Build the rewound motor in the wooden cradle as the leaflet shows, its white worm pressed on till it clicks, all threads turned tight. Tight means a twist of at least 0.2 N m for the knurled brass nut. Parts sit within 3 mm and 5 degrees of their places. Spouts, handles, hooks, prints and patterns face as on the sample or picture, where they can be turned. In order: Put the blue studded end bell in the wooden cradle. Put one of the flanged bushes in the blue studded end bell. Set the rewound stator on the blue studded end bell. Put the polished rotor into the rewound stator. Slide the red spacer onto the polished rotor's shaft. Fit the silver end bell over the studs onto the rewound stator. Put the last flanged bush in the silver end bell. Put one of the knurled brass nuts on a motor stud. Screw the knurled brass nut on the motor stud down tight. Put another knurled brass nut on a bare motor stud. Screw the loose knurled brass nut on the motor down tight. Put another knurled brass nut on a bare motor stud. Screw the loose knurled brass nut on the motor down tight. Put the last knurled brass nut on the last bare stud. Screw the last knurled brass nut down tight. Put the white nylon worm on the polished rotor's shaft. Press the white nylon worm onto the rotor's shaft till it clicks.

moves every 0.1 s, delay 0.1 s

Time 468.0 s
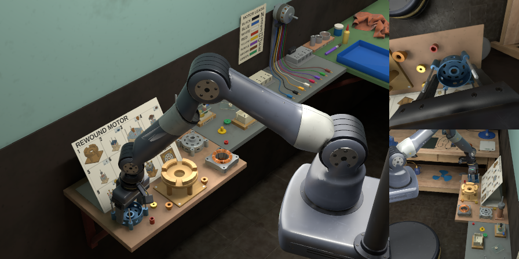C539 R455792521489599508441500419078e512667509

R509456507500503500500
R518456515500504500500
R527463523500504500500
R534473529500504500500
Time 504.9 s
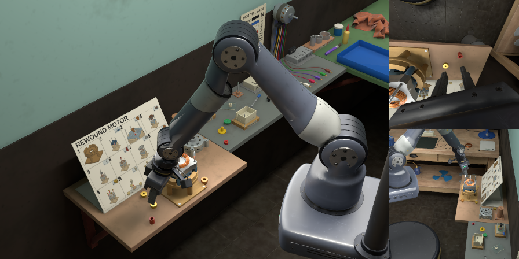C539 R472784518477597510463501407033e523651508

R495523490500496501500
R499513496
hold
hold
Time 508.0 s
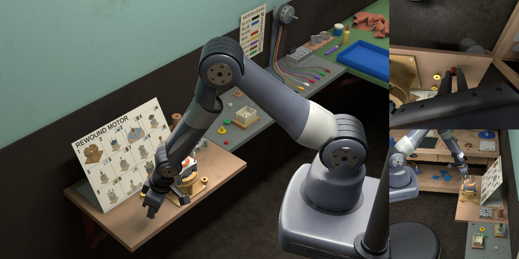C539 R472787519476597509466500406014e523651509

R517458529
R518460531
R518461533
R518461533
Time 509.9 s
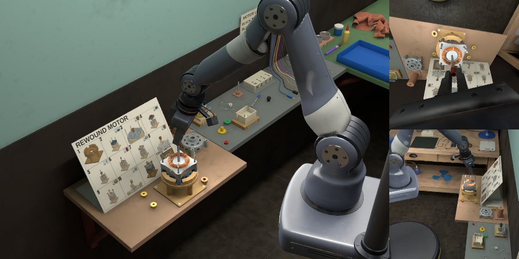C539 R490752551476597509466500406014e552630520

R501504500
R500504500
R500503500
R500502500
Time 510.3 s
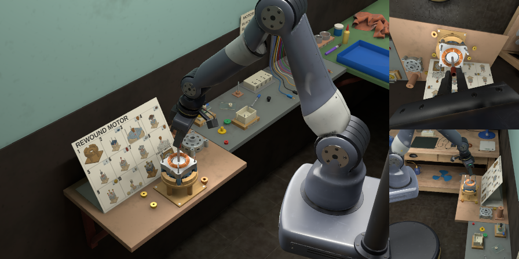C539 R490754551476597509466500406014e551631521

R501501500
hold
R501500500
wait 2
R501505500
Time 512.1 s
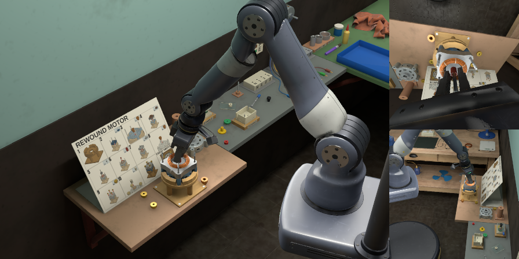C539 R490768551476597509466500406024e542638526

hold
hold
R500491500
R500482500
R501470500
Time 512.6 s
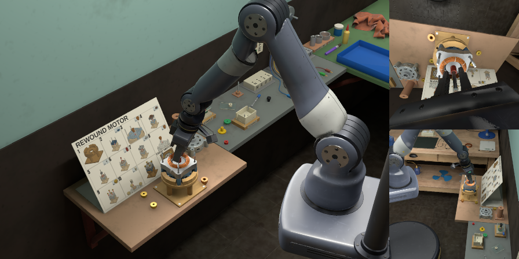C539 R490764551476597509466500406024e544636524

R502462502500501501500
R503465511501504502500
R505475523501508501520
R507493536501510501500
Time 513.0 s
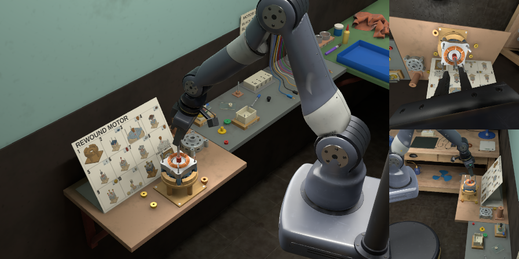C539 R491751556475596511460500408026e553630522

R509509545501510502500
R510519547501509502500
R510523548502508502500
R509525546502507502500
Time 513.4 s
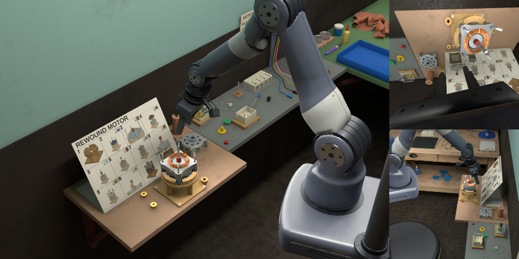C539 R495757576474595516448500415044e551636533

R510526545501507501500
R510528543501508501500
R509531540502508502500
R507535535502508502500
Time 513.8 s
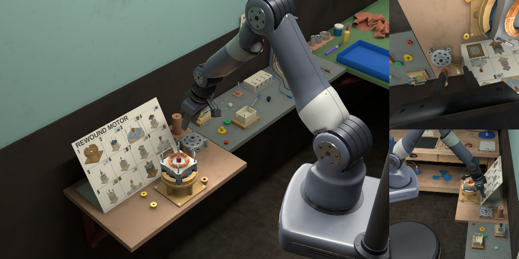C539 R499770595474594520438500421044e548646547

R506536528501508502500
R504531516501506501500
R502523507501504501500
R501511502
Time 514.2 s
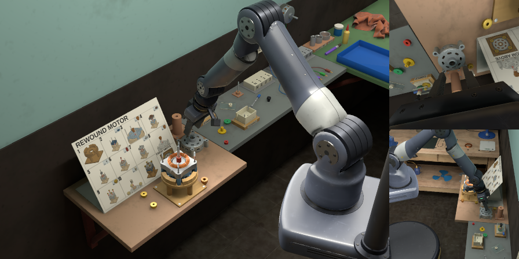C539 R500784604474594524431500427044e544657555

R501503500
hold
hold
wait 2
R500507500
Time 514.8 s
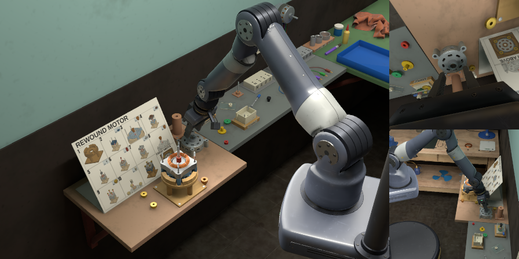C539 R500785604474594524431500427044e544658556

R500513500
R501514499
R501512499
R501507500
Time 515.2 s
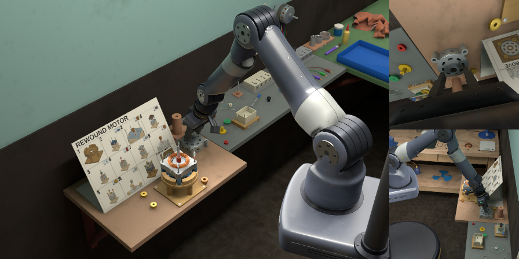C539 R500790604474594524431500427044e542662558

hold
hold
R500499499500501500472
hold
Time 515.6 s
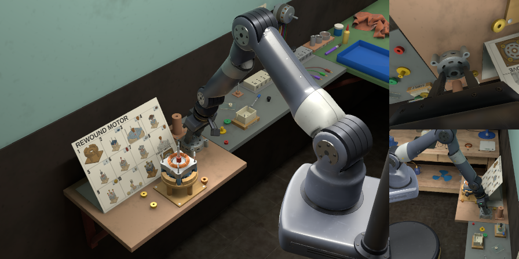C539 R500792604474594524431500428044e542663558

hold
hold
hold
hold
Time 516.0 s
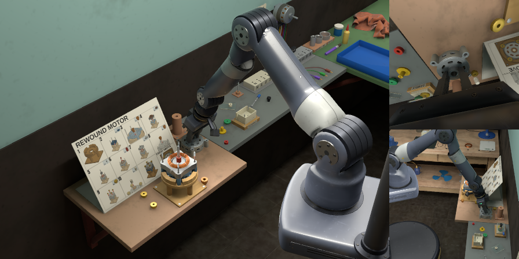C539 R500792604474594524431500428025e542663558

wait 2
R501492500
R501482500
R501468498
R500457497
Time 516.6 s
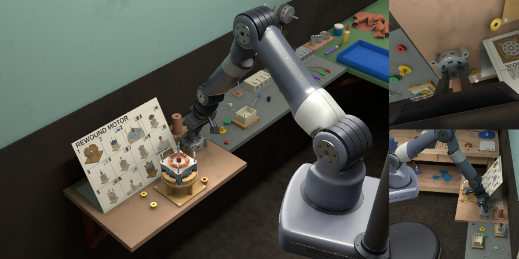C539 R500787604475594524431500428025e544657555

R499451494
R498449491500499500500
R498451486
R497452480
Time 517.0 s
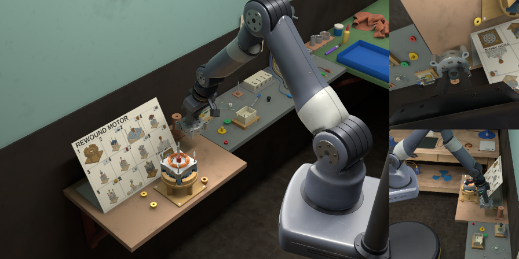C539 R500768601474594524431500428025e549646548

R495457473
R493463466
R493473460
R492480455
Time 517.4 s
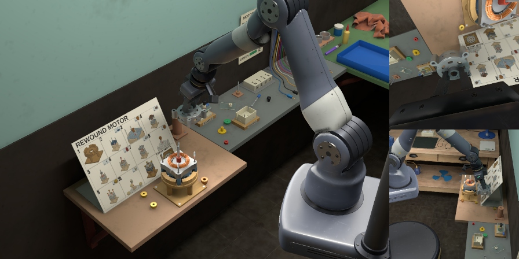C539 R497748588474593525431500428025e556632531

R491487452
R490492451
R490495451
R491499453500499501500
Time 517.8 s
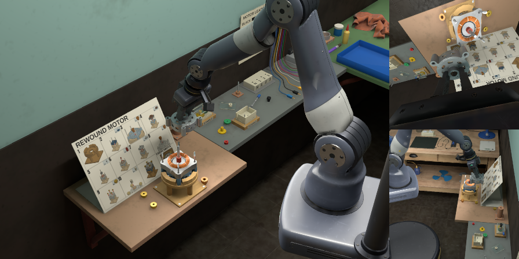C539 R494743569475593525431500428025e558628522

R493507462
R496514474
R498519487
R500519496
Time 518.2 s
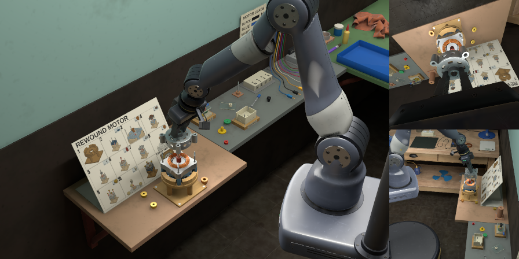C539 R490747552474593525432500427025e554628515

R501512500
R501504500
hold
hold
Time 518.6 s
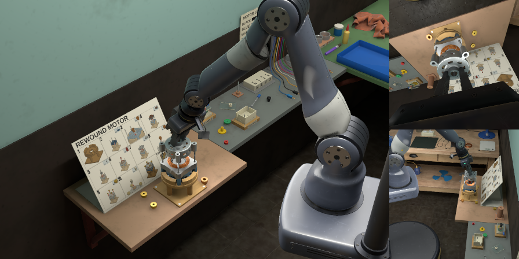C539 R490752552474593525432500427025e552629516

hold
R500501501
R500503501
R501504501
R501503500
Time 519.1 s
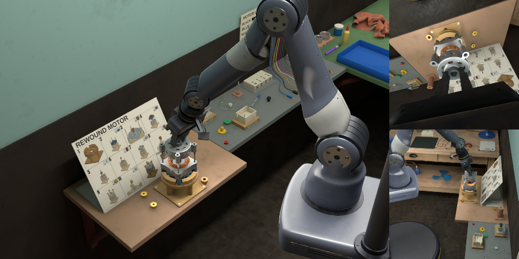C539 R490753552474593525432500427025e551630517

R501503500
R501503500
R501503500
hold
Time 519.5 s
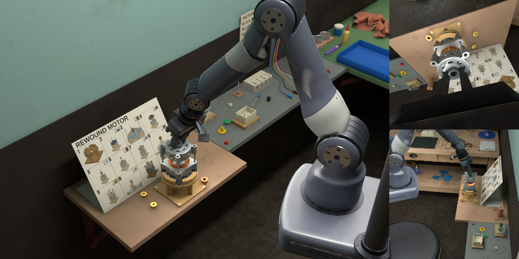C539 R490755552474593525432500427025e550631518

hold
hold
R500504500
R500509500
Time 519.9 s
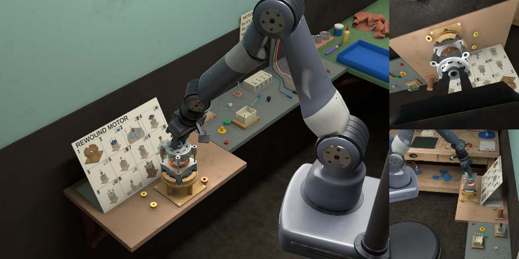C539 R490756552474593525432500427025e549631518

R501513500
R501515500
R501512500
R501508500
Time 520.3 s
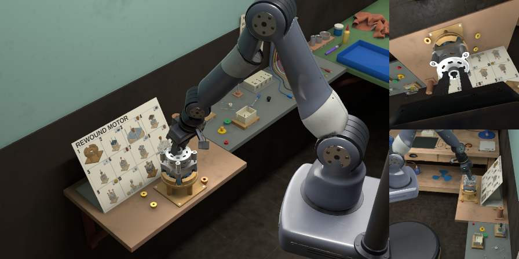C539 R490762552474593525432500427025e545634520

R501504500
R501502500500500500510
hold
R501500500
